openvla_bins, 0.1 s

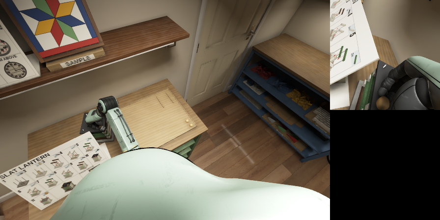R -386 101 830, 1 55 84, -99 -12 8, 26, tips 19 34 149, 31 79 150, 8 78 150, -13 49 74. Base. Camera 936, 0 -55 -83

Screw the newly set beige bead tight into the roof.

128 128 128 128 110 102 55 128 128 128 128 127 128 128 128 128 128 128 128 128 128 128
